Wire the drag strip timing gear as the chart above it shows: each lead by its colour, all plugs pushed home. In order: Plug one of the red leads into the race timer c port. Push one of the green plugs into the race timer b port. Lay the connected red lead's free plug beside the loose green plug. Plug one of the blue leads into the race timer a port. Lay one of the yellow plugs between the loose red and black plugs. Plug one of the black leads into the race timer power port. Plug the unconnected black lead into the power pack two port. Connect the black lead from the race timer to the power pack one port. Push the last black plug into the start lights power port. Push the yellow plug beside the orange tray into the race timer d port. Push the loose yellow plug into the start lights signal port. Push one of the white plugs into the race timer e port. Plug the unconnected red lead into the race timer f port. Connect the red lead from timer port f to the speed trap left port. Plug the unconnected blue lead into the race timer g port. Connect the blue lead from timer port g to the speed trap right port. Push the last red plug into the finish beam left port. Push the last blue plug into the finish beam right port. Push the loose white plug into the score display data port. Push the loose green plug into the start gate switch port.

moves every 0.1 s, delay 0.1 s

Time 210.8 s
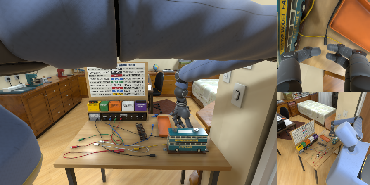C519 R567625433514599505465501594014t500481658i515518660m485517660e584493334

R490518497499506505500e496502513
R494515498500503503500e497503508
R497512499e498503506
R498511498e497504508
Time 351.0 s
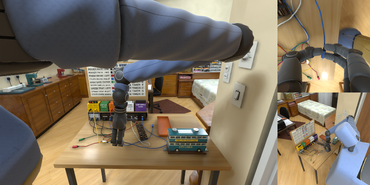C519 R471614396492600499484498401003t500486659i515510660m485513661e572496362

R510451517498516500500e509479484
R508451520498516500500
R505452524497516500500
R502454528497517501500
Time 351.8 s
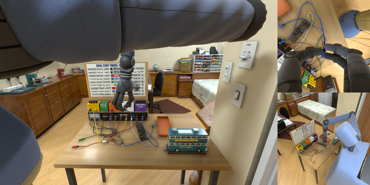C519 R475576418488599498440491421003t500486659i515510660m485513661e574480359

R485474541498518501500e485483523
R483481544499520501500e481471524
R480492545499521502500e479468524
R479503544499522502500e477477526
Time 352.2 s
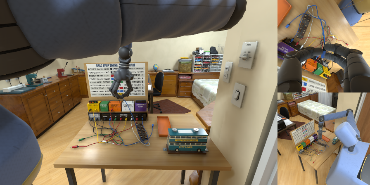C519 R469567437485599498421487440003t500486659i515510660m485513661e567470370

R479515541500522502500e479495526
R478523539501522503500e481508525
R479529535501521503500
R481534532501520503500
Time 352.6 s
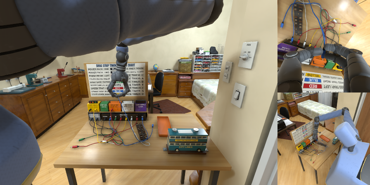C519 R460574455482598502406483469003t500486659i515510660m485513661e557465382

R483539527501517502500
R487544521501513502500
R490547514502509501500e491525513
R493549509502507501500e492525511
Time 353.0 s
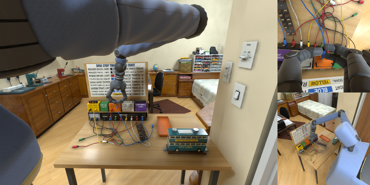C519 R454592467480598505402481491003t500486659i515510660m485513661e550474392

R495543505502505501500e495530507
R497532503501503501500e499530503
R498520501501502501500e500519501
R499507500e500507500
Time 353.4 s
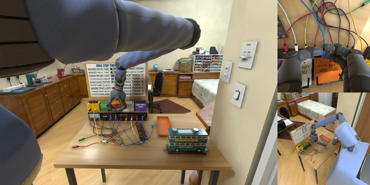C519 R452608470479598507402480497003t500486659i515510660m485513661e547484396

Re501503499
R498499498
hold
hold
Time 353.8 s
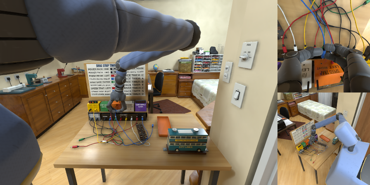C519 R452609470479597508402479498003t500486659i515510660m485513661e547486397

hold
hold
hold
R500500504t500515491i500489494m500486493
R500502509501499499500t500516490i500489493m500486492
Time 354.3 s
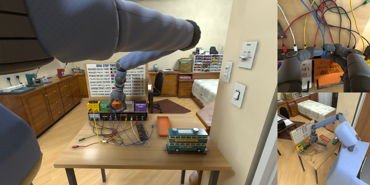C519 R452609470479597508402479498003t500486659i515510660m485513661e547486396

R499503511m500485492
R499503510i500488493
R500501508
R500499506
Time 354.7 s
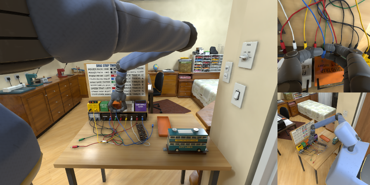C519 R453611475480598508402480497003t500486659i515510660m485513661e545487399

R500497504
hold
hold
hold
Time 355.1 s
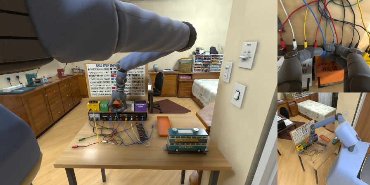C519 R453611477480598509402480496002t500487659i515510661m485513661e544487399

R499498503
R499497506
R499496507
R499496507
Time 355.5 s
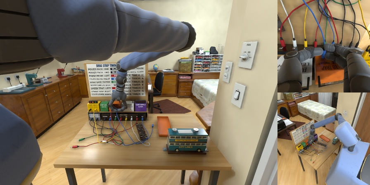C519 R453611478480598508402480496002t500487659i515510660m485513661e544487400

R499497509
R499497510
hold
hold
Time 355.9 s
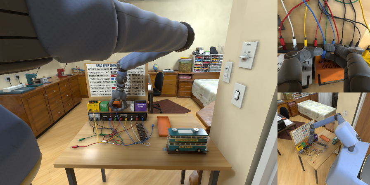C519 R453611479480598508402480497002t500487659i515510661m485513661e543487401

hold
R499497503
R499498500
R499498499t500510493i500494495m500490494
R499498498t500499497i500503498m500500497
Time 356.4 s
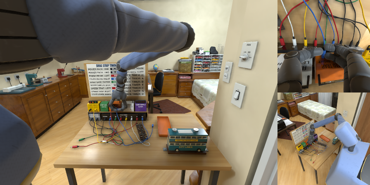C519 R453611479480598509402480497002t500487659i515510661m485513661e543487400

Rt500492500i500510500m500507499
R499498498t500491500i500511500m500508499
Rt500491501m500508501
Rt500496500m500504500
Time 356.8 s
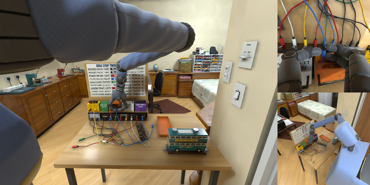C519 R453611479480598509402480497017t500479659i515519660m485519660e543487400

Rt500499500m500501500
hold
R499497498t500501500
R501490494
R501482488500499500500t500504500i500496500m500496500
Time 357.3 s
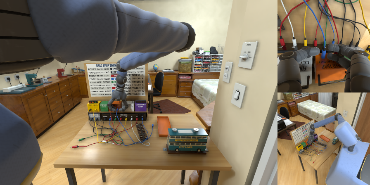C519 R453611479480598509402480497022t500477659i515521660m485521660e543487400

R495479480501494499500t500504499i500497499m500497499e508489493
R487481473502487498500t500503500i500497500m500497500e504489496
R476488466503479498500t500503498i500497499m500497499e498490501
R468495462504472498500t500507496i500494497m500494497
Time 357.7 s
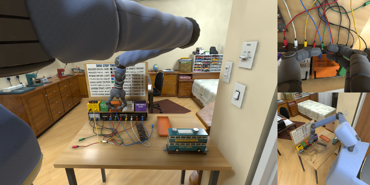C519 R451604471480598509403481487015t500481658i515518659m485519660e546483397

R464498459505468499500t500500499i500499500m500499500
R464500458505468499500t500498502i500501501m500501501
R465499459505468500500e492498507
R465499459505468501500e492498507
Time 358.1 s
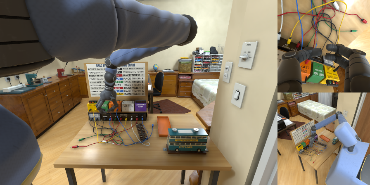C519 R437603455479598507418487445010t500483657i515516659m485516659e544481399

R465498459505468502500e491501507
R465499459505468502500e491501508
R465501459505468503500e491504508
R465504460504469504500e490506509
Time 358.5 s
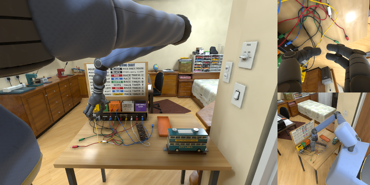C519 R422603438475597504453492412013t500481658i515517660m485517660e539479404

R466514460504469505500e488514510
R467523461503469505500e483520513
R469533463502471505500e481528514
R473536468502475505500
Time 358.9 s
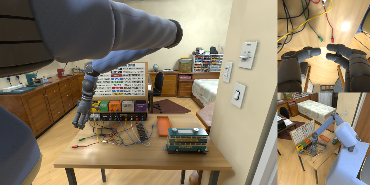C519 R407609421469595497498497400013t500481658i515517660m485517660e531484410

R479532474502481504500
R486521482501488503500
R493509491500494502500
R498502497500498501500
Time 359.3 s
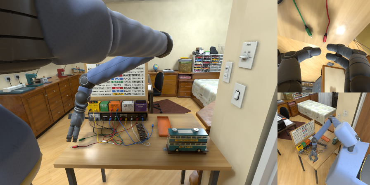C519 R397622410467594490527500404013t500481658i515517660m485517660e524494415

hold
hold
R499499499
hold
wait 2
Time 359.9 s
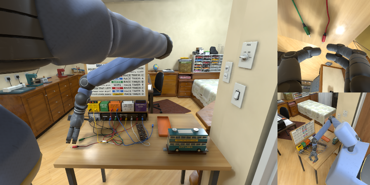C519 R397623410466593489529500404013t500481658i515517660m485517660e524495415

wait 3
R499500500
hold
R499499499
hold
R499501499501501498500
R497505499502502494500
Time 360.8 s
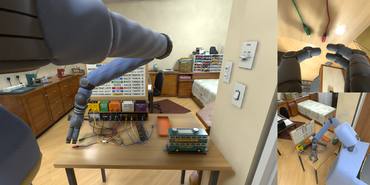C519 R397623410466593489529500404013t500481658i515517660m485517660e524496415

R495510498503503489500e464494520
R494514498504504485500
R494515499505504484500
R494515499504503486500
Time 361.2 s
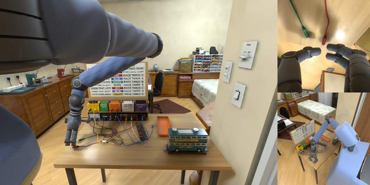C519 R395628410481598495524499403013t500481658i515517660m485517660e504494425

R497515498503502490500
R499517498502501494500
R503514499501501497500
R508508501
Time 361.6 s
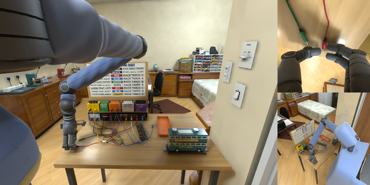C519 R395636410493600498521500402013t500481658i515517660m485517660e494497429

R513502502
R515500501e518497495
R511499501
R505499500
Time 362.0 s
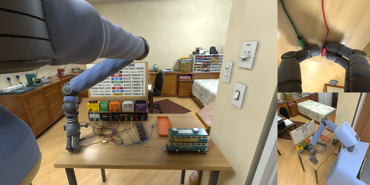C519 R400637411493600498521500402013t500481658i515517660m485517660e498497428

hold
hold
hold
hold
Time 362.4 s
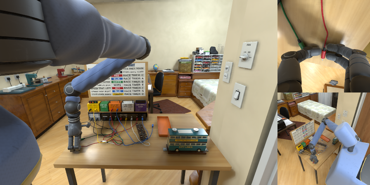C519 R401637411494600498521500402013t500481658i515517660m485517660e499497427

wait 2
R499498499t500505500i500496500m500496500
R499498498
Rt500505500i500496500m500496500
Rt500504500i500496500m500495500
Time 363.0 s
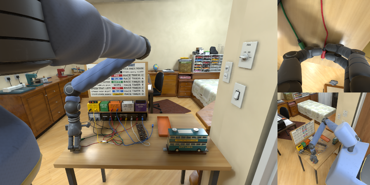C519 R401637411494600498521500402006t500485658i515514660m485514660e499496427

Rt500499500i500496500m500500501
R499499499i500496501
Ri500495500m500501499
Ri500498500
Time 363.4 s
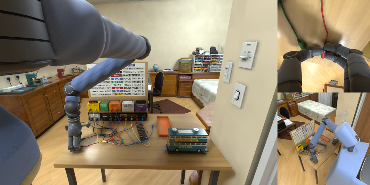C519 R401637411494600498521500402005t500485659i515510660m485514661e499496427

Rt500504498i500498498m500496498
hold
hold
Rt500504498m500496499
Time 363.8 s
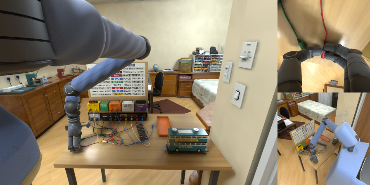C519 R401637411494600498521500402003t500485658i515509660m485513660e499496427

Rt500505497i500497498m500495498
hold
Rt500506497i500496498m500494498
hold
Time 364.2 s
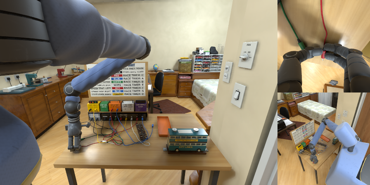C519 R401637411494600498521500402003t500486658i515510660m485513660e499496427

hold
R499487499t500507496i500495497m500493497
R500474500500502500500
R504463503500507500500t500508496i500494497m500492496e514475496
R509458507499514500500e520471492
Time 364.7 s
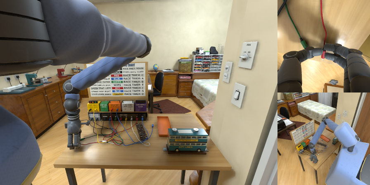C519 R401632411493600499520500402003t500486658i515510660m485513661e500493427

R513453511499520500500t500509495i500493496m500491495e524467489
R517452513498523500500t500510494
R521453517498524500500i500492495m500490495
R526458521498525500500t500511494
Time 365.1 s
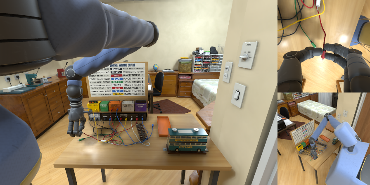C519 R407613415492600499493499400003t500486659i515509660m485513661e510479422

R531463525498526500500m500489495
R534469528498526500500t500512493i500491495m500489494e538482474
R537474530499525500500m500488494
R538476532499524500500
